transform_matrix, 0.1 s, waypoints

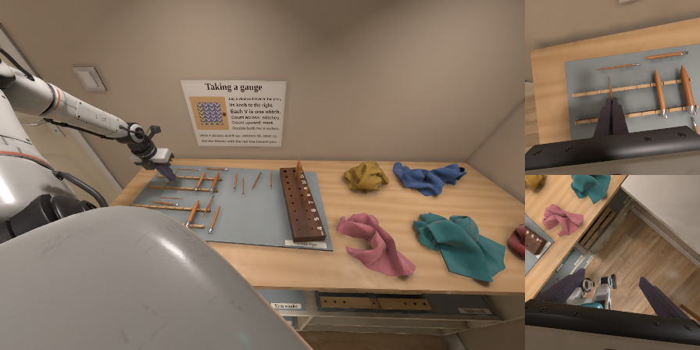R 274 -280 331, 15 4 -99, -29 -95 -8, 128. L 281 716 47, 25 16 -95, 62 -79 3, 3. Base. Head 42 41. Camera 132 56 545, 56 51 -66, 67 -74 0
right matrix: 0.945 -0.293 0.146 0.274 -0.301 -0.953 0.035 -0.280 0.129 -0.077 -0.989 0.331; gripper: 0.128
left matrix: 0.746 0.617 0.253 0.281 0.595 -0.787 0.164 0.716 0.300 0.028 -0.953 0.047; gripper: 0.003
base: 0.000 0.000 0.000
head: 0.740 0.719

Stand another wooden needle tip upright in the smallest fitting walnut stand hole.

right matrix: 0.947 -0.287 0.143 0.273 -0.294 -0.955 0.030 -0.281 0.128 -0.070 -0.989 0.331
left matrix: 0.756 0.611 0.235 0.283 0.610 -0.788 0.087 0.710 0.239 0.077 -0.968 0.056; gripper: 0.000
base: 0.000 0.000 0.001
head: 0.738 0.720
